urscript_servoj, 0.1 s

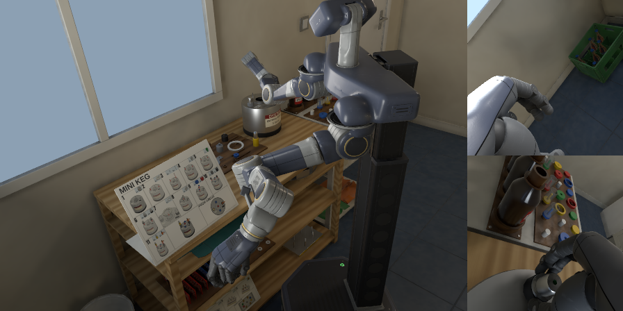R joints 64 69 14 34 -51 -98 81, 191 -785 191, 0 0 -100, -94 -34 0, 28, tips 15 25 124, 24 68 125, 7 69 125, -10 42 56, -22 42 51. L joints 3 73 69 97 -38 -99 -65, 445 501 258, 0 0 -100, -95 -33 0, 45, tips 15 -17 124, 24 -76 126, 7 -77 125, -10 -40 66, -21 -39 60. Torso joints 602. Base. Camera 406 1125 979, 1 -85 -52, -100 4 -8
servoj([1.1144, 1.2053, 0.2512, 0.5973, -0.8932, -1.7169, 1.4132]) # right
rq_move(180) # right
set_thumb([0.015, 0.025, 0.124]) # right
set_index([0.024, 0.068, 0.125]) # right
set_middle([0.007, 0.069, 0.125]) # right
set_ring([-0.010, 0.042, 0.056]) # right
set_little([-0.022, 0.042, 0.051]) # right
servoj([0.0503, 1.2748, 1.2054, 1.6882, -0.6710, -1.7208, -1.1265]) # left
rq_move(137) # left
set_thumb([0.015, -0.017, 0.124]) # left
set_index([0.024, -0.076, 0.126]) # left
set_middle([0.007, -0.077, 0.125]) # left
set_ring([-0.010, -0.040, 0.066]) # left
set_little([-0.021, -0.039, 0.060]) # left
set_torso([0.602])
set_base([0.000, 0.000, 0.0000])

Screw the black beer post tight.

servoj([1.1116, 1.1959, 0.2486, 0.6187, -0.8906, -1.7164, 1.3909]) # right
rq_move(216) # right
set_thumb([0.015, 0.026, 0.124]) # right
set_index([0.024, 0.067, 0.125]) # right
set_middle([0.007, 0.068, 0.125]) # right
set_ring([-0.010, 0.041, 0.057]) # right
set_little([-0.021, 0.041, 0.052]) # right
set_ring([-0.010, -0.041, 0.065]) # left
set_little([-0.021, -0.040, 0.060]) # left
